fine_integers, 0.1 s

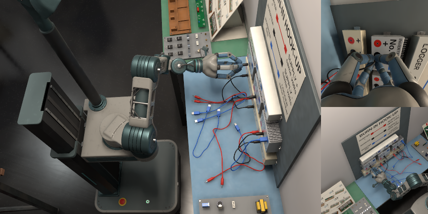R 597 264 181, 98 6 -17, 17 -70 70, 8, tips 0 -13 158, 13 0 158, 0 14 158, -14 0 158. Base. Camera 469 -579 1377, -15 48 -87, 99 3 -16
59735,26396,18078,19232,8671,16553,827,0,-1332,15765,1306,0,15794,0,1395,15768,-1426,0,15755,0,0,0

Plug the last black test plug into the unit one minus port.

59812,26403,18162,19237,8671,16553,0,0,-832,15765,706,0,15794,0,895,15768,-926,0,15755,6,1,-1
